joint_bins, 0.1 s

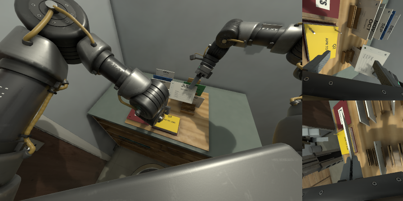R joints 112 49 -117 91 -69 48 81, 493 -310 219, -27 51 -82, 74 -44 -51, 3. L joints 113 -17 -110 122 -60 -40 -76, 414 -140 186, 54 -47 -70, 61 -35 71, 110. Torso joints 801. Base. Camera 125 -14 611, 62 -11 -78, -18 -98 0

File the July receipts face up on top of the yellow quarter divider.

119 130 135 136 134 130 140 0 128 128 128 128 128 128 128 255 128 128 128 128
